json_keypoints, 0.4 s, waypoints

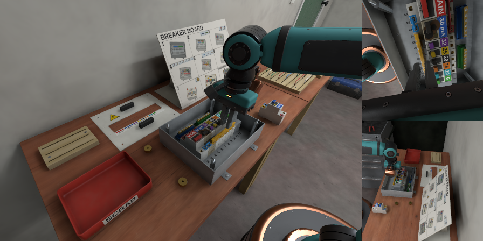R 532 -65 97, 0 0 -100, 94 -34 0, 10. Base. Camera 488 373 460, 31 -69 -66, -90 -43 3
{"arm": {"points": [532.1, -64.9, 216.7, 518.0, -59.5, 96.7, 546.5, -70.0, 96.7]}, "base": [0.0, 0.0, 0.000]}

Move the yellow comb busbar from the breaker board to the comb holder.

{"arm": {"points": [531.7, -64.7, 186.2, 517.7, -59.3, 66.2, 546.2, -69.8, 66.2]}, "base": [-0.1, 0.1, 0.000]}
